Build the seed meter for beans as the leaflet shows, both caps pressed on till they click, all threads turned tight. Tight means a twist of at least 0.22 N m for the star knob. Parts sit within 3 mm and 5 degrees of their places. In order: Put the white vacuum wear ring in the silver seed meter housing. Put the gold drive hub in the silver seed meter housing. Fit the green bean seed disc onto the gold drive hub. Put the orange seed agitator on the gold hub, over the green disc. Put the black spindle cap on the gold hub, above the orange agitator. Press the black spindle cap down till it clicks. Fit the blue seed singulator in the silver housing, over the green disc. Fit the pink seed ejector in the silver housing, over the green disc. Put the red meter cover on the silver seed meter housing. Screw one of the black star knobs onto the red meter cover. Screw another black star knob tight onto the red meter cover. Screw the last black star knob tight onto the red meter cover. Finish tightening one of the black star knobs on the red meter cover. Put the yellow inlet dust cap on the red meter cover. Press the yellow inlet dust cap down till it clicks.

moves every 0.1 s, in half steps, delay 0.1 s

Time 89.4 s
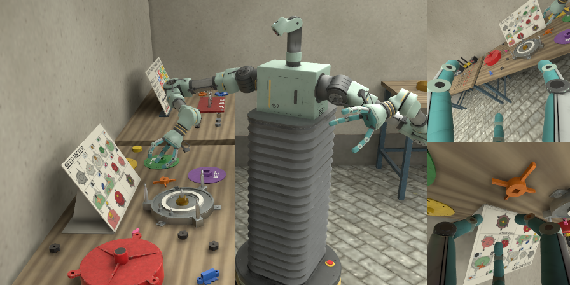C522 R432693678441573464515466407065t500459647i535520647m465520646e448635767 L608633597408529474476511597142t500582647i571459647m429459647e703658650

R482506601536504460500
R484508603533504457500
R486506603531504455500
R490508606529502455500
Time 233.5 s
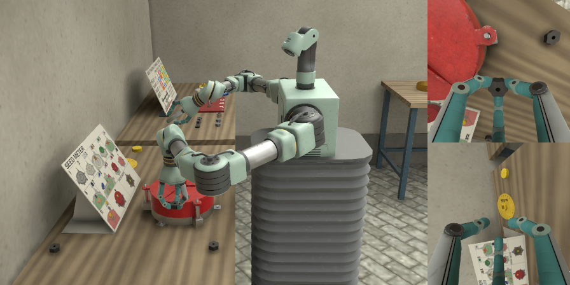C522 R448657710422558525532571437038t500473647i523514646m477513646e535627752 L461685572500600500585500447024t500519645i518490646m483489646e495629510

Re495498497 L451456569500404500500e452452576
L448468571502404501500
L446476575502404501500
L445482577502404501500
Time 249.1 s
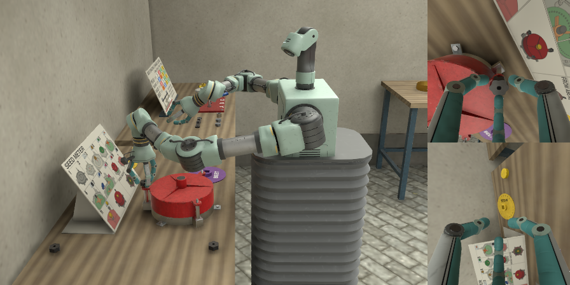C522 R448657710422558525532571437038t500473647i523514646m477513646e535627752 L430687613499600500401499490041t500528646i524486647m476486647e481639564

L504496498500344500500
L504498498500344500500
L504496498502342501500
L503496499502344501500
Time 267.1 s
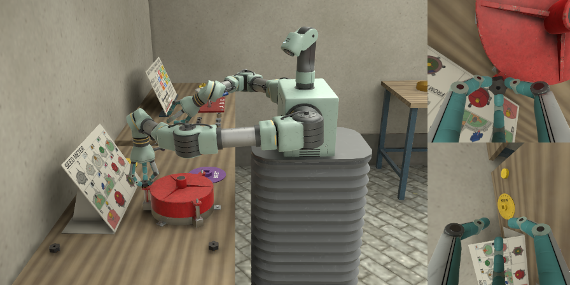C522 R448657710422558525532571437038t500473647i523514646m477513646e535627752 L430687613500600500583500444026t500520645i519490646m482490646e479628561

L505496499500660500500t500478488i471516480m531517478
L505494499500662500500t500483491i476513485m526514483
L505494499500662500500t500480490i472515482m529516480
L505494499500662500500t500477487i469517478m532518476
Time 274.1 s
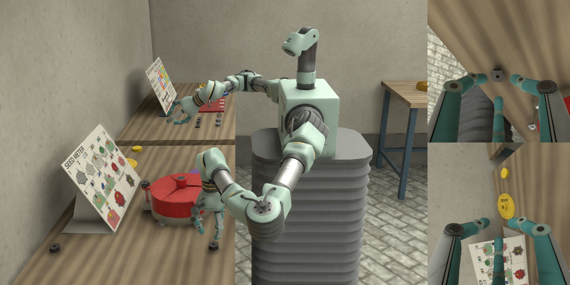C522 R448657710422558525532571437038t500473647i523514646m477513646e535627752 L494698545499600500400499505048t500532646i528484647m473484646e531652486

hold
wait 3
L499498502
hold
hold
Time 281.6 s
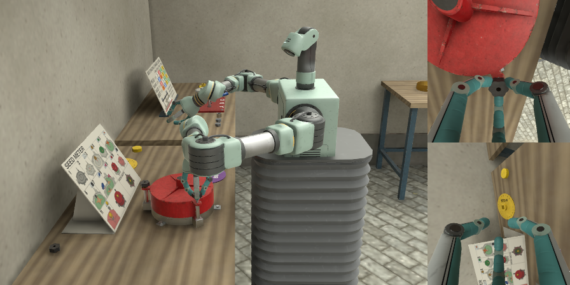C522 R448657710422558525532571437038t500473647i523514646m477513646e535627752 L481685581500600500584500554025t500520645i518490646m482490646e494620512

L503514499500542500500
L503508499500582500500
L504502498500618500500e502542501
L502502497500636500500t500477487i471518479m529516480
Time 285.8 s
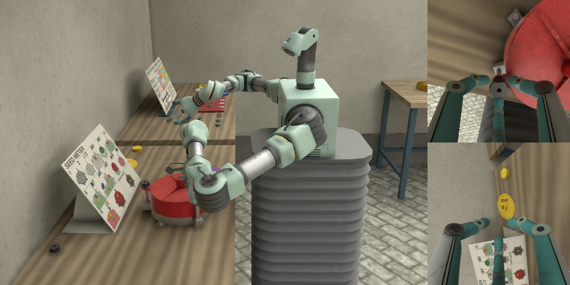C522 R448657710422558525532571437038t500473647i523514646m477513646e535627752 L480688581500600500432500573040t500528646i524486646m476486646e496648515

L503492499500416500500t500501500e495474493
L503492499500380500500e494466490
L503494499500362500500
L501496498500356500500
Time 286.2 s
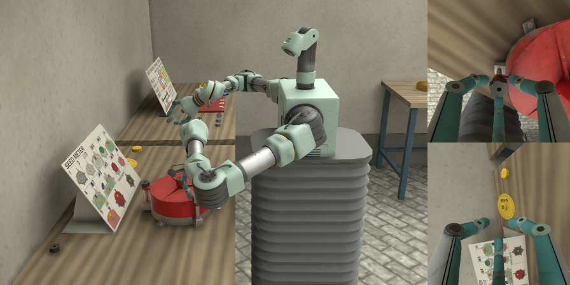C522 R448657710422558525532571437038t500473647i523514646m477513646e535627752 L481687581500600500405500532041t500529646i524486646m476486646e496643514

L501498498500354500500
L501498498502352501500e496460495
L501498498502352501500
L503498499502352501500
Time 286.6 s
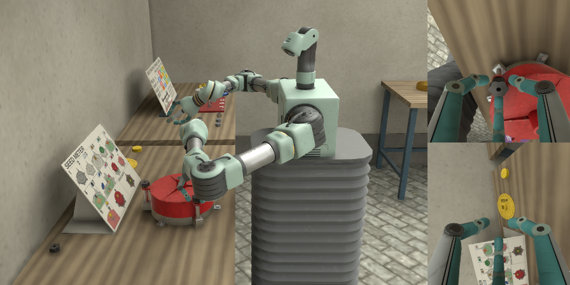C522 R448657710422558525532571437038t500473647i523514646m477513646e535627752 L481687581500600500409500458041t500529646i524486646m476486646e495636513

L503498499500352500500
L503498499500352500500e495464501
L503498499500352500500
L501498498500352500500
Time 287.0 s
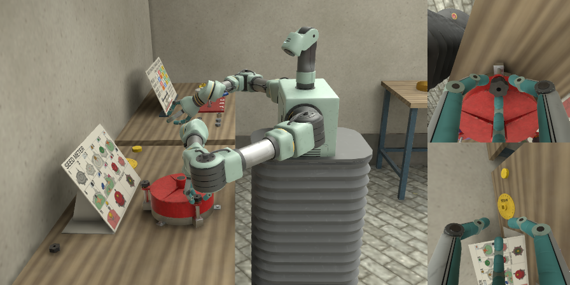C522 R448657710422558525532571437038t500473647i523514646m477513646e535627752 L481687581500600500463500407041t500529646i524486646m476486646e494630512

L501496498500352500500
L501496498500354500500
L503496499500354500500e496462502
L503498499500354500500
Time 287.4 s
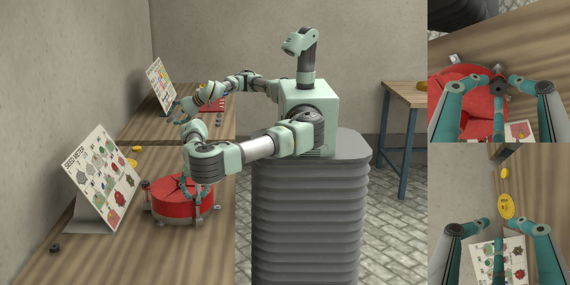C522 R448657710422558525532571437038t500473647i523514646m477513646e535627752 L480687581500600500537500407041t500529646i524486646m476486646e494623512

L503498499500352500500
L503498499502352501500e499470502
L503498499502352501500
L504498498502352501500
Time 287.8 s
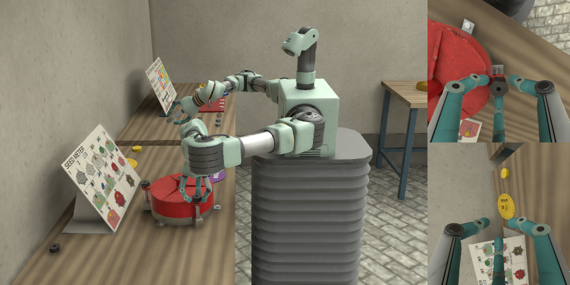C522 R448657710422558525532571437038t500473647i523514646m477513646e535627752 L481687581500600500591500458041t500529646i524486646m476486646e494618513

L502498497500358500500t500496500i498502500m503502500
L501498498500394500500t500495500i497502500m504502500
L501496498500436500500m504502500
Lt500495500i497502500m504502500
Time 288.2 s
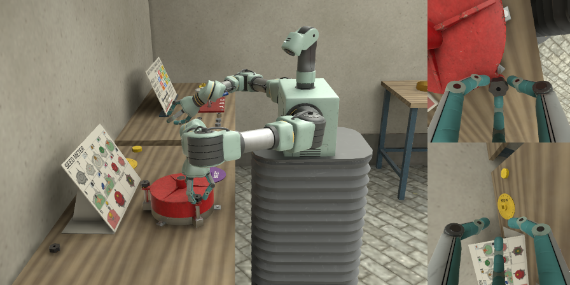C522 R448657710422558525532571437038t500473647i523514646m477513646e535627752 L480687581500600500598500519033t500524646i522487646m479488646e493613513

L503498499500490500500t500496500i497502500m504502500
Lt500499500i497502500
L503498499t500499500i499500501m501500500
Lt500488495i487507494m514509493
Lt500478489i475514484m526516483
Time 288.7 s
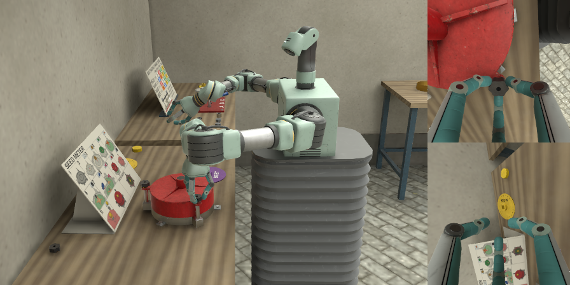C522 R448657710422558525532571437038t500473647i523514646m477513646e535627752 L481687581500600500597500523027t500522647i519489646m482489647e493613514

L501498498500506500500t500476487i472516481m529517480
L501496498500542500500t500480490i477513486m524514485
L501496498500584500500t500486493i484509491m517511490e500528496
L501496498500620500500t500486494
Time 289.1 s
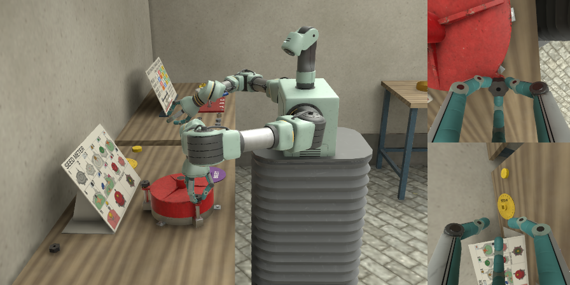C522 R448657710422558525532571437038t500473647i523514646m477513646e535627752 L481687581500600500600500508025t500520646i518489645m482490646e493614513

L501496498500638500500i485510492
L503496499500644500500
L503496499500646500500
L503496499500648500500e501544498
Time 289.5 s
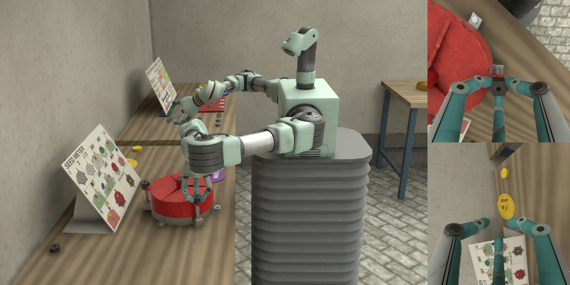C522 R448657710422558525532571437038t500473647i523514646m477513646e535627752 L480687581500600500581500441026t500521646i518489646m482490646e494619513

L503496499500648500500t500486494m517510491
L503496499500648500500
L503496499500648500500
L504496498500648500500
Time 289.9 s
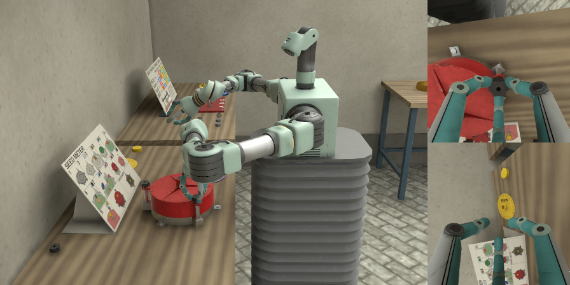C522 R448657710422558525532571437038t500473647i523514646m477513646e535627752 L480687581500600500518500402026t500521646i518489646m482490646e494626512

L504496498500648500500t500487494i486509492m516510491
L504496498500648500500e503544502
L504496498500648500500m516509491
L503496499500648500500t500485493i484511491m519511489
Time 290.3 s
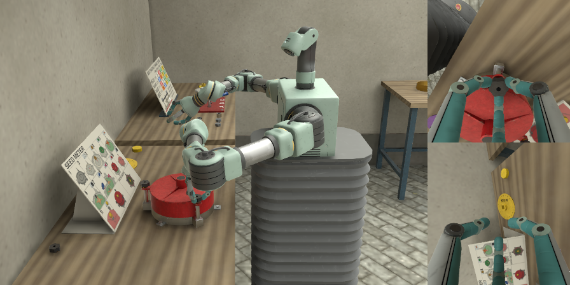C522 R448658710422558525532571437038t500473647i523514646m477513646e535627752 L480687581500600500445500417026t500521646i518489646m482490646e494631512

L503496499500648500500t500484492i483512490m520511488
L503496499500648500500t500482491i481513488m523513486e504548509
L504496498500648500500i480514488
L504496498500648500500t500484492i482512489m521512488
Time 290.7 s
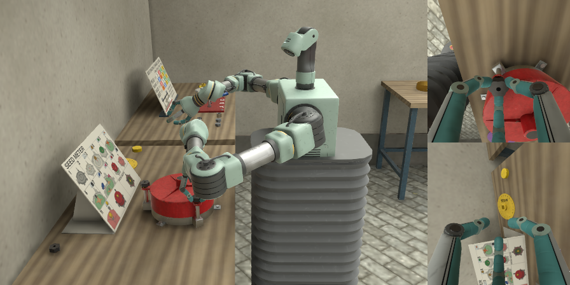C522 R448657710422558525532571437038t500473647i523514646m477513646e535627752 L480687581500600500402500478025t500520646i518489646m482490646e495638513

L502496497500648500500t500482491i480513488m523513486
L502496497500648500500t500481490i479514487m524513485e505544512
L502496497500640500500t500485493i484511491m518510490
L502496497500606500500t500495498i494504497m507504497
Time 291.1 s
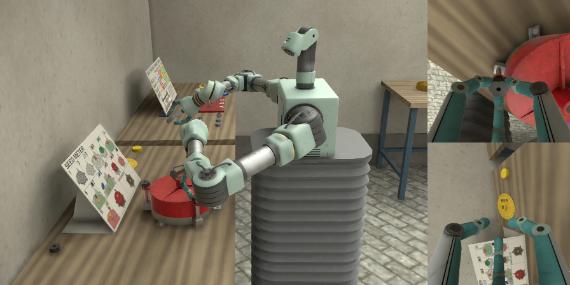C522 R448658710422558525532571437038t500473647i523514646m477513646e535627752 L481687581500600500414500551025t500521646i518490645m482490646e496645514

Lt500501500i501500500m499500500
L501496498499530502500t500502500i502499500m498499500
Lt500503500i503499500m498498500
Lt500503500i504498500m498497500
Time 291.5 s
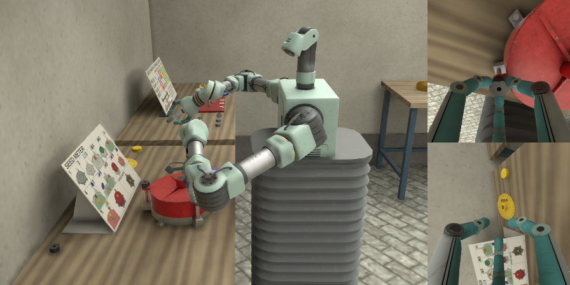C522 R448657710422558525532571437038t500473647i523514646m477513646e535627752 L480687581500600500431500573031t500524647i520488646m479489646e496646515

Lt500505500i504498501m496496500
hold
hold
L503498499500458500500i502499500e498496499
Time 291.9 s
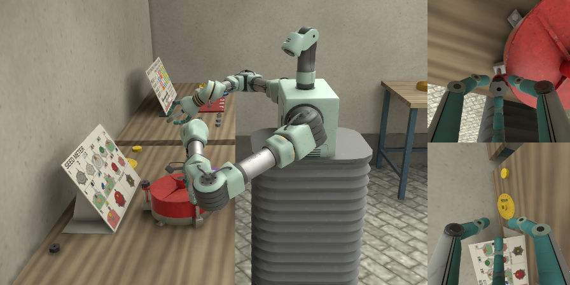C522 R448657710422558525532571437038t500473647i523514646m477513646e535627752 L480687581500600500432500573040t500528647i523487647m476486647e496646515

L503498499500416500500
L504498498500378500500
L503496499500360500500e494460490
L503496499502354501500
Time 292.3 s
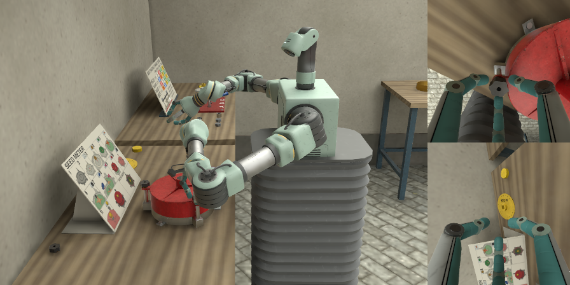C522 R448657710422558525532571437038t500473647i523514646m477513646e535627752 L481687581500600500405500533041t500529647i525486646m475485647e495642514

L501496498502352501500
L501498498502352501500
L501498498500352500500e496462491
L501498498500352500500
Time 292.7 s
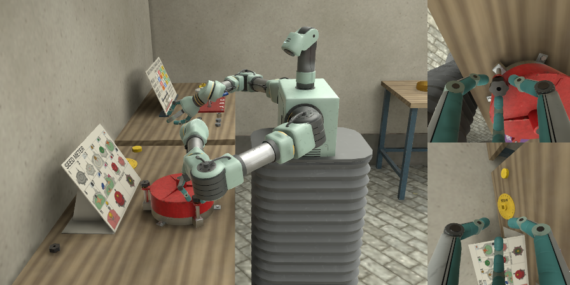C522 R448657710422558525532571437038t500473647i523514646m477513646e535627752 L480687581500600500409500458042t500529647i525486646m475485647e495636513

L503498499500352500500
L503496499500352500500
L503496499502354501500e498462496
L503498499502354501500
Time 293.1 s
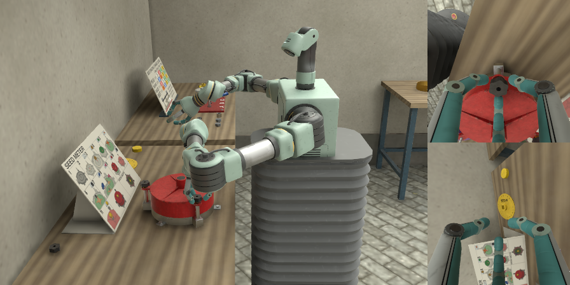C522 R448657710422558525532571437038t500473647i523514646m477513646e535627752 L481687581500600500463500407042t500529647i525486646m475485647e494629512

L501498498502354501500
L501498498500352500500
L501496498500352500500e497464501
L503498499500352500500
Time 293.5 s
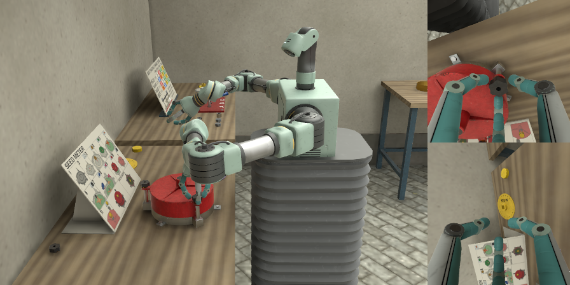C522 R448657710422558525532571437038t500473647i523514646m477513646e535627752 L480687581500600500537500407042t500529647i525486646m475485647e494623512

L503498499500352500500
L503498499502352501500
L503498499502352501500e499468502
L503498499502352501500
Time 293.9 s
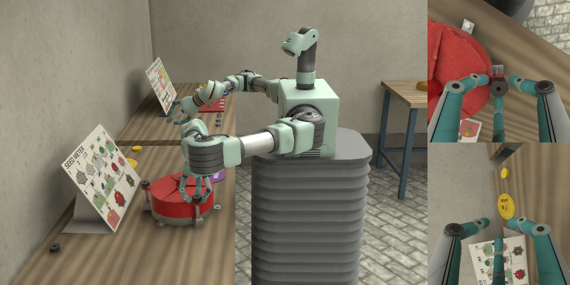C522 R448657710422558525532571437038t500473647i523514646m477513646e535627752 L481687581500600500591500458042t500529647i525486646m475485647e494618513

L501496498500360500500t500496500i497502500m503502500
L502498497500394500500t500495500i496502500m504503500
L502496497500434500500t500495500i496502500
Lt500495500i496502500m504503500
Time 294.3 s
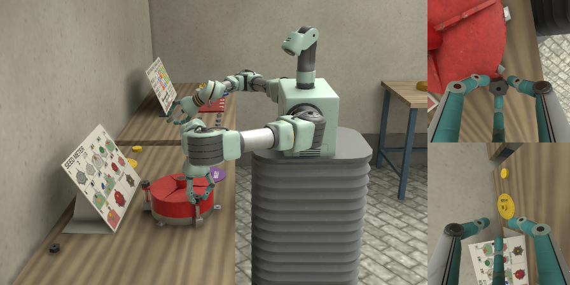C522 R448657710422558525532571437038t500473647i523514646m477513646e535627752 L480687581500600500598500519034t500524647i522487646m478488647e493613514

L503498499t500496500i496502500m504502500
Lt500497499i497502499m503502499
Lt500489495i486508493m514508493
Lt500482490i478513486m522513486
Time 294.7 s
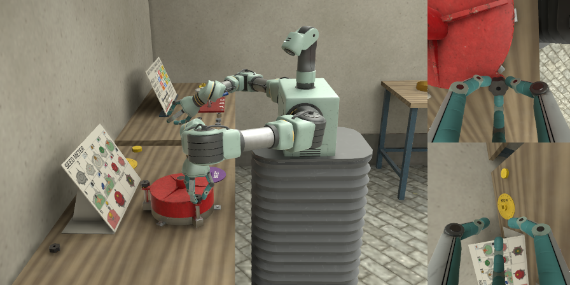C522 R448657710422558525532571437038t500473647i523514646m477513646e535627752 L481687581500600500597500524027t500521646i519489646m481490646e493613514

Lt500483492i479512488m520511488
L501496498500508500500i480512489
L501496498500544500500t500483491i479513487m521512487
L501496498500584500500t500482491i478513487m522512487
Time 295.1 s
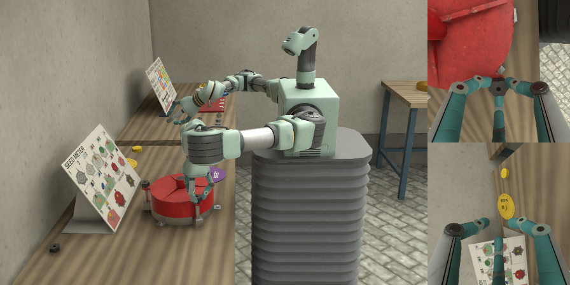C522 R448657710422558525532571437038t500473647i523514646m477513646e535627752 L481687581500600500598500519025t500521646i518489645m482490645e493613514

L501496498500620500500e500534496
L501496498500638500500
L503496499500644500500
L503496499500646500500
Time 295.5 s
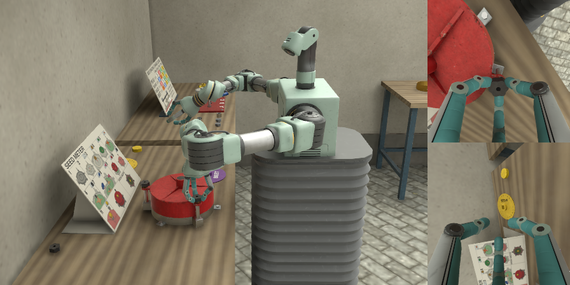C522 R448657710422558525532571437038t500473647i523514646m477513646e535627752 L481687581500600500590500457025t500520646i518489645m482490645e494618513

L503496499500648500500e501542498
L503496499500648500500
L503496499500648500500
L503496499500648500500
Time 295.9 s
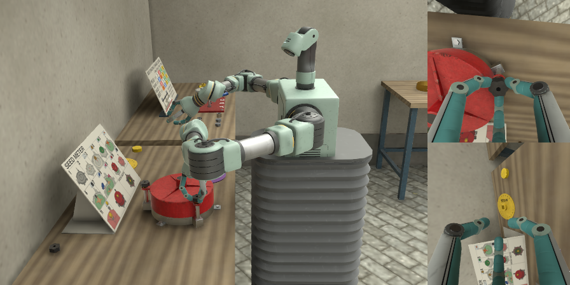C522 R448657710422558525532571437038t500473647i523514646m477513646e535627752 L480687581500600500536500407025t500520646i518489645m482490645e494624512

L503496499500648500500e503544499
L503496499500648500500
L503496499500648500500i479514487
L503496499500648500500t500481490i478515485m524512485
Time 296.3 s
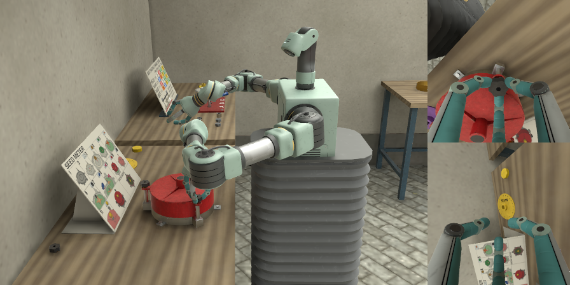C522 R448657710422558525532571437038t500473647i523514646m477513646e535627752 L480687581500600500462500408025t500520646i518489645m482490645e494630512

L504496498500648500500t500482491i479515487m522511487e503544506
L504496498500648500500i479514487
L504494498500648500500t500481490i477515485m524513485
L504494498500648500500t500478488i474517482m527514482e504546509
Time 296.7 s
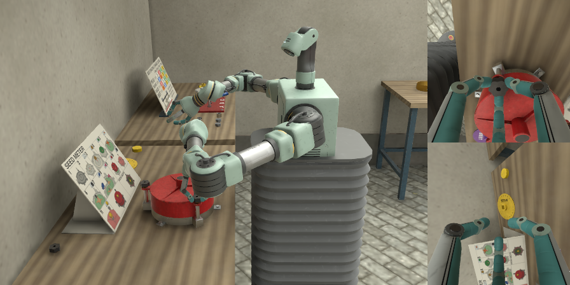C522 R448657710422558525532571437038t500473647i523514646m477513646e535627752 L480687581500600500409500460025t500520646i518489645m482490645e495636513

L504494498500648500500t500476486i471518479m530516479
L504496498500648500500t500475485i470519478m531516478
L504494498500648500500
L504494498500642500500t500481490i477515485m524513485e505544512
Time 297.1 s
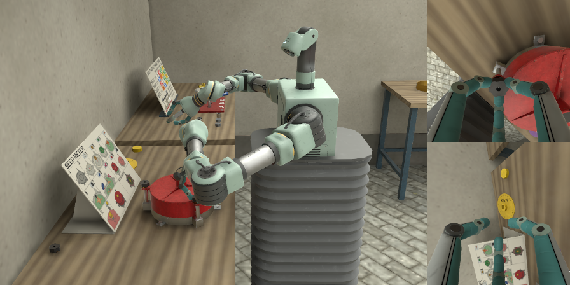C522 R448657710422558525532571437038t500473647i523514646m477513646e535627753 L480687581500600500406500534025t500520645i518490645m482490645e496643514

L502494497500606500500t500493497i492505496m509505496
L502494497500566500500t500501500i501500500m499500500
Lt500502500i502499500m498499500
Lt500502500i503499500m498498500
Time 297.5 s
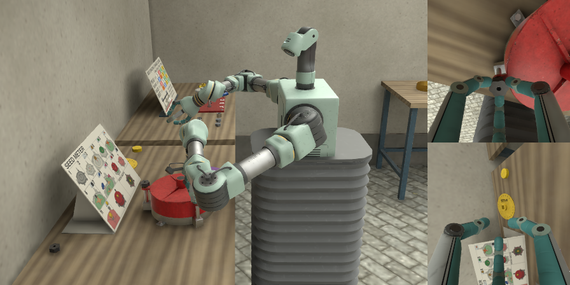C522 R448657710422558525532571437038t500473647i523514646m477513646e535627752 L481687581500600500431500572030t500523646i519489646m480490646e496647515

Lt500503500i503498500m498497500
hold
hold
Lt500502500i502499500m498499500
L503498499500492500500t500502500m498499500
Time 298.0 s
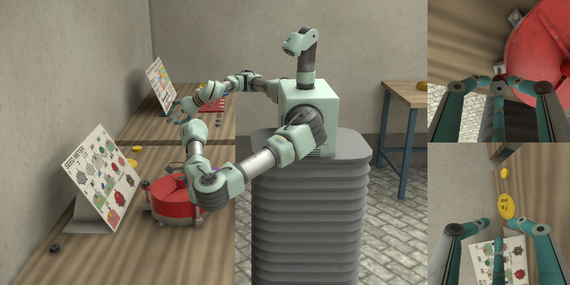C522 R448657710422558525532571437038t500473647i523514646m477513646e535627752 L480687581500600500432500573036t500526646i522487646m477487646e496647515

L503498499500458500500i502499501m498498501
L503498499499416502500
L503498499499380502500e495470493
L503498499501362503500t500501500
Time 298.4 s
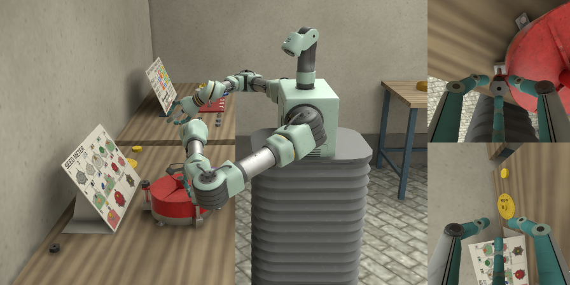C522 R448657710422558525532571437038t500473647i523514646m477513646e535627752 L481687581500600499413500549040t500528646i524486647m476486647e496643515

L503498499502356501500
L501498498502354501500
L501496498500354500500
L501498498500352500500e495458493
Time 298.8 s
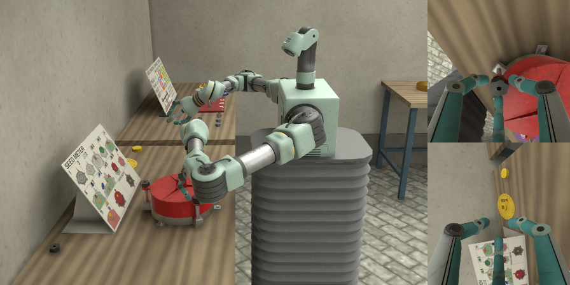C522 R448657710422558525532571437038t500473647i523514646m477513646e535627752 L481687581500600500403500477041t500529646i525486647m476486647e495637513

L501496498500352500500
L503498499500352500500
L503496499500352500500e496464500
L503498499500352500500
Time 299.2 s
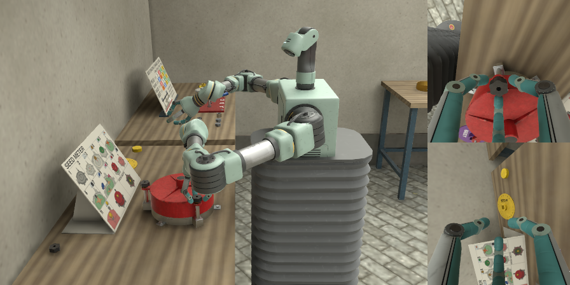C522 R448657710422558525532571437038t500473647i523514646m477513646e535627752 L481687581500600500446500416041t500529646i525486647m476486647e494630512

L501498498502352501500
L501498498502352501500
L501498498502352501500
L503496499500352500500
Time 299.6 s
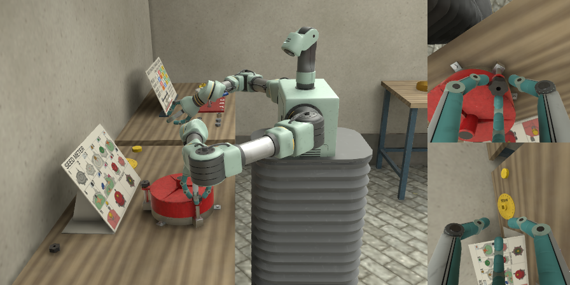C522 R448657710422558525532571437038t500473647i523514646m477513646e535627752 L480687581500600500519500402041t500529646i525486647m476486647e494625512

L503498499500352500500e495468504
L503496499500354500500
L503498499500354500500
L501498498500354500500
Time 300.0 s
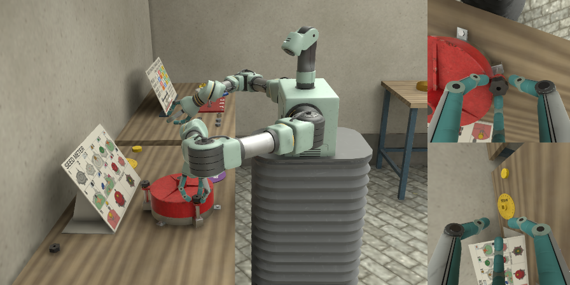C522 R448657710422558525532571437038t500473647i523514646m477513646e535627752 L481687581500600500581500442041t500529646i525486647m476486647e494619513

L501498498500352500500
L501498498500358500500t500497501i496502500m504503500
L504498498500394500500t500496501i496503500m505503500
L504498498500434500500t500496500i496503500m505503500
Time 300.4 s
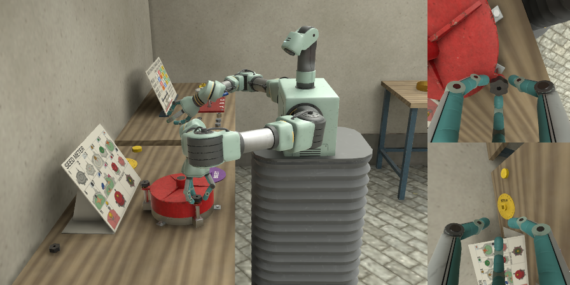C522 R448657710422558525532571437038t500473647i523514646m477513646e535627752 L480687581500600500599500510036t500526647i522487647m478487647e493613514

Lt500494500i496503500m505503500
Lt500495498i495503498m505503498
Lt500487494i483509491m517510491
Lt500480489i474515483m526515482
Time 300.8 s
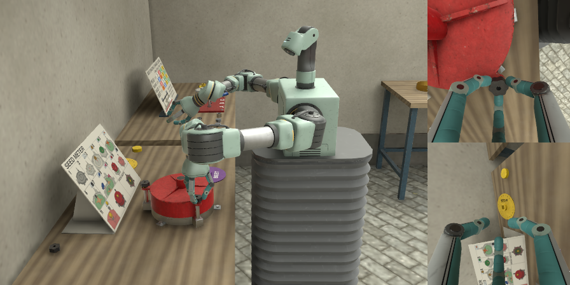C522 R448657710422558525532571437038t500473647i523514646m477513646e535627752 L481687581500600500597500523027t500522646i519489646m482489646e493612514

Lt500479489i473515482m527516482
Lt500476487i470517479m530517478
Lt500474485i467519476m532519475
Lt500473485i467519475m533519474
